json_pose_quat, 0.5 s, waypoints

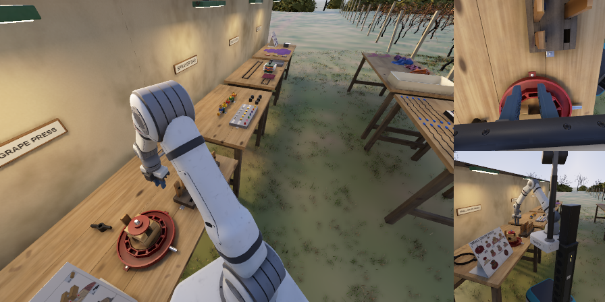R 573 128 197, 0 1 -100, -79 -61 -1, 24. Base. Camera -4 108 844, 64 -38 -67, -50 -86 0
{"arm": {"position": [0.573, 0.128, 0.197], "rotation": [0.003, -0.898, 0.441, 0.000], "gripper": 0.024}, "base": [0.000, 0.000, 0.000]}

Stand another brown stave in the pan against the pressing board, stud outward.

{"arm": {"position": [0.591, 0.058, 0.169], "rotation": [0.003, -0.897, 0.441, -0.004]}, "base": [0.000, 0.000, -0.001]}
